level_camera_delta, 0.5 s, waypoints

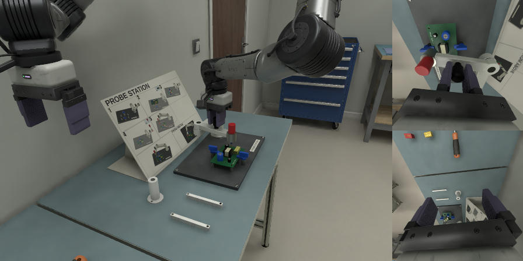R -256 178 421, 0 100 0, -93 0 37, 94. L 54 363 804, 1 100 0, -76 0 65, 24. Base. Camera 523, -2 44 90, 100 4 0

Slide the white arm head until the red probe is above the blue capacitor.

R500499500 L485500498499510501477 B500500500
